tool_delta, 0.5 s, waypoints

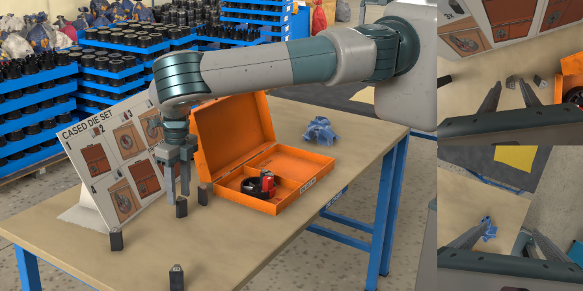R 588 429 1950, 0 100 0, 90 0 -44, 128. L -111 724 1299, 0 100 0, 57 0 82, 50. Base. Camera 1589, 0 40 92, 100 0 0

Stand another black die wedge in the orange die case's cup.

R500500500500500500500 L500500510500500500450 B500500500
